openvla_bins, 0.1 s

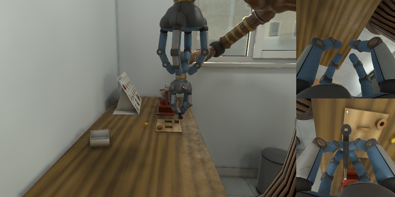R 172 69 1083, -1 97 24, -74 -17 65, 20, tips 0 -20 178, 20 2 177, 2 20 177, -19 -1 178. L 99 -89 580, 0 97 24, 42 -22 88, 36, tips 0 28 179, 27 0 179, 0 -27 179, -27 0 179. Base. Camera 420, 0 -97 -24

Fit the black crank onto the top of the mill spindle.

133 115 141 128 130 128 7 128 128 128 128 128 128 128 128 128 128 128 128 128 128 128 128 128 128 46 128 128 128 128 128 128 128 128 128 128 128 128 128 128 128
